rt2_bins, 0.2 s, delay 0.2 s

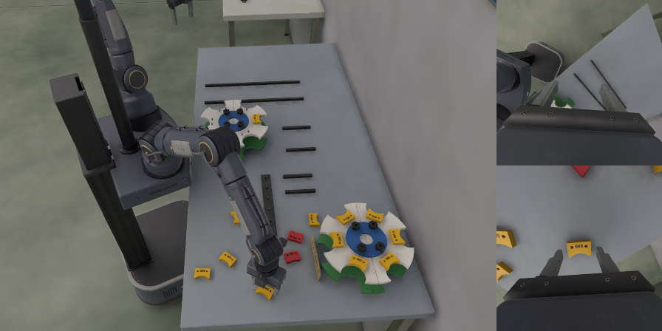R 199 -708 863, 0 0 -100, 56 -83 0, 65. L 365 385 1222, 0 1 -100, 92 39 0, 81. Base. Camera -81 -1185 2036, 29 61 -74, 90 -44 -1

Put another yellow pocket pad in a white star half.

0 128 128 128 128 128 128 105 128 128 128 128 128 128 67 128 128 128
